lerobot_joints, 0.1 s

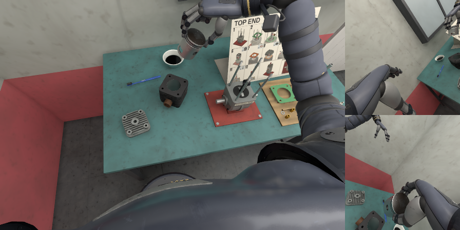R joints 30 44 -4 115 89 -78 -25, 495 -197 364, 20 35 -91, 44 80 40, 55, tips 16 10 125, 24 80 125, 6 80 125, -10 43 56, -22 42 51. L joints 12 48 42 124 87 -94 -10, 419 381 437, 37 -21 -91, -79 45 -42, 96, tips 15 12 123, 21 -106 124, 4 -106 125, -13 -107 122, -28 -104 102. Torso joints 724. Base. Head -16 63. Camera 111 -17 686, 43 -12 -89, -27 -96 0
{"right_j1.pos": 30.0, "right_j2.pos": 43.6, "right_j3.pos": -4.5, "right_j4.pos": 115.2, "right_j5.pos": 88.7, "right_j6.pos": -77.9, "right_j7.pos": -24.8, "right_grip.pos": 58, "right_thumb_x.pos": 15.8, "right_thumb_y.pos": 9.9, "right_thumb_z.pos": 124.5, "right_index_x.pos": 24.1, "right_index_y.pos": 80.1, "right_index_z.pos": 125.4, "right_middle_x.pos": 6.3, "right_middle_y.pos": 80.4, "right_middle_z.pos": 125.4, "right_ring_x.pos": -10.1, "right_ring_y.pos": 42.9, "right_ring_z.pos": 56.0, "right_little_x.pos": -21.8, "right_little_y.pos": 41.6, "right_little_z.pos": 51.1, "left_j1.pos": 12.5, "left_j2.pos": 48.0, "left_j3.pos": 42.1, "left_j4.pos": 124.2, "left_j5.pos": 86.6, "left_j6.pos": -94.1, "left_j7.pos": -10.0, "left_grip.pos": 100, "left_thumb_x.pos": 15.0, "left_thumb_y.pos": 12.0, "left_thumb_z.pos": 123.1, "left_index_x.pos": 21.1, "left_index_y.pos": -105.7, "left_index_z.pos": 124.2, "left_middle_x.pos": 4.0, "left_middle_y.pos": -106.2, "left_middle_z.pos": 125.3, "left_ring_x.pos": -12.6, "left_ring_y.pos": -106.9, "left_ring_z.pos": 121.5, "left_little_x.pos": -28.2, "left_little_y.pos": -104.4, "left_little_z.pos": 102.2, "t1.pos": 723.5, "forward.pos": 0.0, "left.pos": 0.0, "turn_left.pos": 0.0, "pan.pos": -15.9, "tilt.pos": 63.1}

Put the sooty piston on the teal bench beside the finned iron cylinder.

{"right_j1.pos": 26.6, "right_j2.pos": 43.2, "right_j3.pos": -7.2, "right_j4.pos": 116.6, "right_j5.pos": 88.4, "right_j6.pos": -78.4, "right_j7.pos": -30.1, "right_grip.pos": 42, "right_thumb_x.pos": 17.9, "right_thumb_y.pos": 40.4, "right_thumb_z.pos": 119.4, "right_index_x.pos": 22.5, "right_index_y.pos": 65.1, "right_index_z.pos": 123.3, "right_middle_x.pos": 6.0, "right_middle_y.pos": 65.5, "right_middle_z.pos": 122.1, "right_ring_x.pos": -10.2, "right_ring_y.pos": 43.2, "right_ring_z.pos": 55.8, "right_little_x.pos": -21.1, "right_little_y.pos": 40.7, "right_little_z.pos": 51.8, "left_j1.pos": 12.4, "left_j2.pos": 48.0, "left_j3.pos": 42.2, "left_j4.pos": 124.2, "left_j5.pos": 86.6, "left_j6.pos": -94.1, "left_j7.pos": -10.0, "left_grip.pos": 100, "left_thumb_x.pos": 15.0, "left_thumb_y.pos": 12.0, "left_thumb_z.pos": 123.1, "left_index_x.pos": 21.1, "left_index_y.pos": -105.6, "left_index_z.pos": 124.2, "left_middle_x.pos": 4.0, "left_middle_y.pos": -106.2, "left_middle_z.pos": 125.3, "left_ring_x.pos": -12.6, "left_ring_y.pos": -106.9, "left_ring_z.pos": 121.5, "left_little_x.pos": -28.2, "left_little_y.pos": -104.4, "left_little_z.pos": 102.2, "t1.pos": 723.6, "forward.pos": -0.1, "left.pos": 0.0, "turn_left.pos": 0.0, "pan.pos": -16.0, "tilt.pos": 63.1}
